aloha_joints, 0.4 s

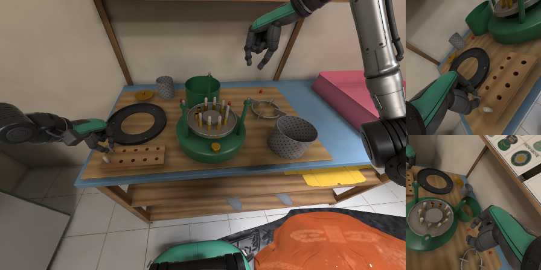R joints 75 39 -27 94 71 -99 -3, 559 -200 276, 0 0 -100, 77 64 0, 9, tips 15 30 124, 15 64 126, 7 44 74, -10 40 66, -22 39 59. L joints 34 82 -32 126 67 -54 22, 458 266 63, -1 0 -100, -92 38 1, 0, tips 15 -35 124, 16 -55 125, 7 -43 72, -10 -40 64, -21 -39 58. Torso joints 219. Base. Head -6 40. Camera 149 -6 446, 65 -8 -75, -10 -100 2
[0.585, 1.426, -0.565, 2.199, 1.172, -0.941, 0.383, 0.00, 0.015, -0.035, 0.124, 0.016, -0.055, 0.125, 0.007, -0.043, 0.072, -0.010, -0.040, 0.064, -0.021, -0.039, 0.058, 1.306, 0.684, -0.477, 1.643, 1.238, -1.723, -0.052, 0.10, 0.015, 0.030, 0.124, 0.015, 0.064, 0.126, 0.007, 0.044, 0.074, -0.010, 0.040, 0.066, -0.022, 0.039, 0.059, 0.219, 0.000, 0.000, 0.000, -0.099, 0.698]

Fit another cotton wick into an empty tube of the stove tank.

[0.802, 1.266, -0.575, 2.216, 1.168, -1.208, 0.453, 0.00, 0.016, -0.042, 0.122, 0.017, -0.048, 0.123, 0.007, -0.043, 0.068, -0.010, -0.040, 0.061, -0.020, -0.040, 0.055, 1.308, 0.683, -0.477, 1.640, 1.238, -1.723, -0.054, 0.10, 0.015, 0.029, 0.124, 0.015, 0.064, 0.126, 0.006, 0.043, 0.074, -0.010, 0.040, 0.066, -0.021, 0.039, 0.060, 0.219, 0.000, 0.000, 0.000, -0.101, 0.697]
